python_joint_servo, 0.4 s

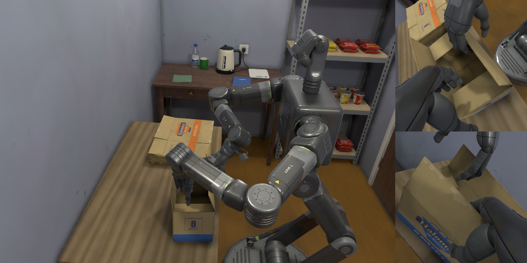R joints 78 2 -98 111 38 -88 93, 342 128 192, 0 0 -100, 95 32 0, 41, tips 15 20 124, 21 79 126, 4 72 125, -13 72 121, -27 73 109. L joints 68 56 -66 97 98 -84 -47, 426 262 230, -9 23 -97, -6 97 24, 81, tips 15 1 124, 21 -95 125, 4 -94 125, -13 -95 122, -27 -94 107. Torso joints 342. Base. Camera 344 1174 1042, 5 -86 -51, -100 -8 3
right.servo_j([1.364, 0.028, -1.705, 1.932, 0.669, -1.540, 1.626])
right.gripper.move(0.041)
right.move_thumb(0.015, 0.020, 0.124)
right.move_index(0.021, 0.079, 0.126)
right.move_middle(0.004, 0.072, 0.125)
right.move_ring(-0.013, 0.072, 0.121)
right.move_little(-0.027, 0.073, 0.109)
left.servo_j([1.194, 0.976, -1.154, 1.684, 1.715, -1.461, -0.820])
left.gripper.move(0.081)
left.move_thumb(0.015, 0.001, 0.124)
left.move_index(0.021, -0.095, 0.125)
left.move_middle(0.004, -0.094, 0.125)
left.move_ring(-0.013, -0.095, 0.122)
left.move_little(-0.027, -0.094, 0.107)
torso.move(0.342)
base.move(0.000, 0.000, 0.000)

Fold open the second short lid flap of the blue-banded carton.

right.servo_j([1.363, 0.027, -1.706, 1.931, 0.667, -1.541, 1.629])
right.gripper.move(0.032)
right.move_thumb(0.015, 0.026, 0.124)
right.move_index(0.021, 0.080, 0.126)
right.move_middle(0.004, 0.064, 0.125)
right.move_ring(-0.013, 0.064, 0.121)
right.move_little(-0.027, 0.065, 0.109)
left.servo_j([1.356, 0.729, -1.308, 1.641, 1.577, -1.691, -0.570])
left.move_ring(-0.012, -0.095, 0.122)
left.move_little(-0.028, -0.096, 0.107)
